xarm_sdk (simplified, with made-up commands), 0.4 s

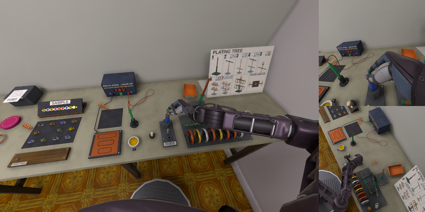R 440 5 141, -6 76 -64, 100 8 0, 0, tips 13 30 104, 14 46 105, 5 37 62, -8 34 55, -18 33 50. Base. Head 7 51. Camera 126 7 560, 63 8 -78, 13 -99 0
arm.set_servo_cartesian([439.7, 5.3, 141.4, -179.7, -50.0, 94.4])
arm.set_gripper_position(0)
arm.move_thumb(12.6, 29.8, 104.4)
arm.move_index(13.6, 45.8, 105.4)
arm.move_middle(5.2, 36.8, 62.2)
arm.move_ring(-8.3, 34.0, 54.9)
arm.move_little(-17.7, 33.1, 49.6)
base.move(0.0, 0.0, 0.0)
head.move(7.4, 50.8)

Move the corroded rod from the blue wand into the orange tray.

arm.set_servo_cartesian([446.2, 6.5, 148.3, -179.7, -50.0, 94.4])
arm.set_gripper_position(2)
arm.move_thumb(14.7, 43.1, 99.8)
arm.move_index(15.9, 35.3, 101.2)
arm.move_middle(5.2, 36.9, 57.9)
arm.move_ring(-8.3, 34.0, 51.9)
arm.move_little(-16.8, 33.2, 46.8)
base.move(-0.1, 0.1, 0.0)
